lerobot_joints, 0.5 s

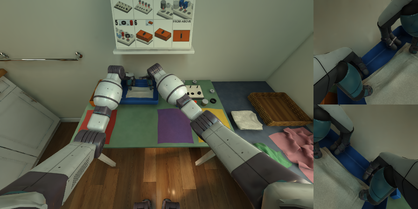R joints 65 5 -43 64 17 -64 26, 888 54 31, -1 0 -100, 98 21 -1, 34, tips 21 30 154, 30 85 154, 6 84 154. L joints 54 12 -12 72 20 -68 -4, 887 214 31, -1 0 -100, -98 20 1, 35, tips 21 -30 153, 30 -86 154, 6 -84 154. Torso joints 510. Base. Head 0 52. Camera 170 0 693, 61 0 -79, 0 -100 0
{"right_j1.pos": 64.6, "right_j2.pos": 5.1, "right_j3.pos": -42.9, "right_j4.pos": 64.3, "right_j5.pos": 17.5, "right_j6.pos": -64.1, "right_j7.pos": 25.7, "right_grip.pos": 28, "right_thumb_x.pos": 21.3, "right_thumb_y.pos": 30.4, "right_thumb_z.pos": 153.6, "right_index_x.pos": 30.5, "right_index_y.pos": 85.4, "right_index_z.pos": 154.3, "right_middle_x.pos": 5.9, "right_middle_y.pos": 84.0, "right_middle_z.pos": 154.1, "left_j1.pos": 54.0, "left_j2.pos": 12.3, "left_j3.pos": -12.3, "left_j4.pos": 71.8, "left_j5.pos": 19.9, "left_j6.pos": -68.0, "left_j7.pos": -4.0, "left_grip.pos": 29, "left_thumb_x.pos": 21.1, "left_thumb_y.pos": -29.9, "left_thumb_z.pos": 153.4, "left_index_x.pos": 30.0, "left_index_y.pos": -86.1, "left_index_z.pos": 154.4, "left_middle_x.pos": 5.7, "left_middle_y.pos": -84.2, "left_middle_z.pos": 154.3, "t1.pos": 509.8, "forward.pos": 0.0, "left.pos": 0.0, "turn_left.pos": 0.0, "pan.pos": -0.1, "tilt.pos": 52.1}

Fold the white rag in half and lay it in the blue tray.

{"right_j1.pos": 65.1, "right_j2.pos": 4.8, "right_j3.pos": -42.8, "right_j4.pos": 63.3, "right_j5.pos": 17.6, "right_j6.pos": -63.7, "right_j7.pos": 25.4, "right_grip.pos": 30, "right_thumb_x.pos": 20.9, "right_thumb_y.pos": 29.5, "right_thumb_z.pos": 154.0, "right_index_x.pos": 30.4, "right_index_y.pos": 86.4, "right_index_z.pos": 154.4, "right_middle_x.pos": 6.0, "right_middle_y.pos": 87.2, "right_middle_z.pos": 154.4, "left_j1.pos": 54.6, "left_j2.pos": 12.1, "left_j3.pos": -12.3, "left_j4.pos": 70.9, "left_j5.pos": 19.9, "left_j6.pos": -67.8, "left_j7.pos": -4.2, "left_grip.pos": 30, "left_thumb_x.pos": 21.3, "left_thumb_y.pos": -29.2, "left_thumb_z.pos": 153.6, "left_index_x.pos": 29.5, "left_index_y.pos": -86.4, "left_index_z.pos": 154.6, "left_middle_x.pos": 5.7, "left_middle_y.pos": -86.7, "left_middle_z.pos": 154.5, "t1.pos": 509.9, "forward.pos": -0.2, "left.pos": 0.0, "turn_left.pos": 0.0, "pan.pos": -0.1, "tilt.pos": 52.0}
